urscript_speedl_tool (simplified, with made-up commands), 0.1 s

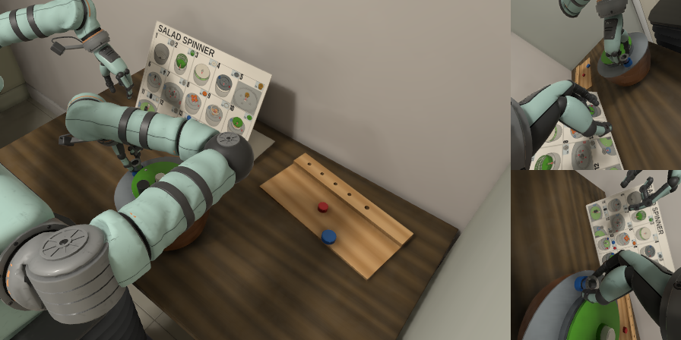R -260 717 678, 20 96 -20, 19 16 97, 13, tips 13 20 104, 13 55 105, 6 36 60. L -316 652 855, 0 100 -1, -88 0 48, 24, tips 13 -14 104, 13 -64 105, 6 -36 62. Base. Camera 878, 2 74 68, 100 -3 0

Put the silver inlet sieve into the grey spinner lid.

right: speedl(in_tool([0.009, 0.001, 0.002, 0.00, 0.00, 0.00]), a=5)
right: rq_move(225)
right: set_thumb([0.000, 0.000, 0.000])
right: set_index([0.000, 0.000, 0.000])
right: set_middle([0.000, 0.000, 0.000])
left: speedl(in_tool([0.000, -0.005, 0.000, 0.00, 0.00, 0.00]), a=5)
left: rq_move(179)
left: set_thumb([0.000, 0.000, 0.000])
left: set_index([0.000, 0.000, 0.000])
left: set_middle([0.000, 0.000, 0.000])
set_base([0.000, 0.000, 0.00])
